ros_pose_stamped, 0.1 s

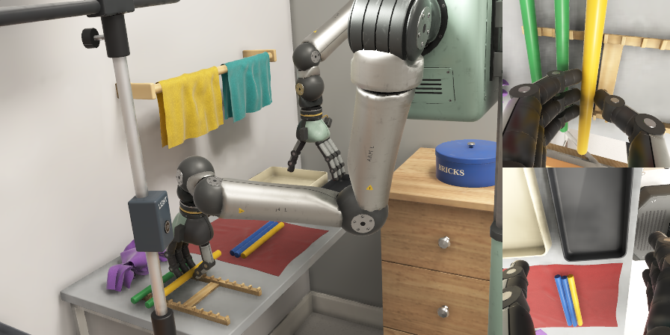R 463 -205 897, 1 0 -100, -100 0 -1, 126, tips 0 -75 145, 23 74 147, 0 74 147, -23 74 147. L 512 294 821, 22 0 -98, -98 -1 -22, 12, tips 0 17 145, 23 -13 147, 0 -13 146, -23 -13 147. Base. Camera -245 1092 1393, 55 -78 -31, -83 -55 -9
right_pose: {position: {x: 0.4628, y: -0.2050, z: 0.8966}, orientation: {x: -0.708, y: 0.706, z: -0.001, w: 0.004}}
right_gripper: {position: 0.1261}
right_thumb: {thumb_x: 0.0000, thumb_y: -0.0753, thumb_z: 0.1451}
right_index: {index_x: 0.0230, index_y: 0.0737, index_z: 0.1467}
right_middle: {middle_x: 0.0000, middle_y: 0.0736, middle_z: 0.1467}
right_ring: {ring_x: -0.0230, ring_y: 0.0736, ring_z: 0.1467}
left_pose: {position: {x: 0.5122, y: 0.2936, z: 0.8209}, orientation: {x: -0.707, y: 0.698, z: -0.078, w: 0.076}}
left_gripper: {position: 0.0118}
left_thumb: {thumb_x: 0.0000, thumb_y: 0.0166, thumb_z: 0.1445}
left_index: {index_x: 0.0230, index_y: -0.0128, index_z: 0.1466}
left_middle: {middle_x: 0.0000, middle_y: -0.0129, middle_z: 0.1465}
left_ring: {ring_x: -0.0230, ring_y: -0.0129, ring_z: 0.1466}
base: {forward: 0.0000, left: 0.0000, turn_left: 0.000}

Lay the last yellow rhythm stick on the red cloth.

right_pose: {position: {x: 0.4628, y: -0.2052, z: 0.8965}, orientation: {x: -0.708, y: 0.706, z: -0.001, w: 0.004}}
right_index: {index_x: 0.0230, index_y: 0.0736, index_z: 0.1468}
left_pose: {position: {x: 0.5080, y: 0.2643, z: 0.8302}, orientation: {x: -0.706, y: 0.697, z: -0.089, w: 0.091}}
left_gripper: {position: 0.0000}
left_thumb: {thumb_x: 0.0000, thumb_y: 0.0086, thumb_z: 0.1419}
left_index: {index_x: 0.0230, index_y: -0.0091, index_z: 0.1452}
left_middle: {middle_x: 0.0000, middle_y: -0.0095, middle_z: 0.1452}
left_ring: {ring_x: -0.0230, ring_y: -0.0093, ring_z: 0.1452}
base: {forward: -0.0001, left: 0.0000, turn_left: 0.000}
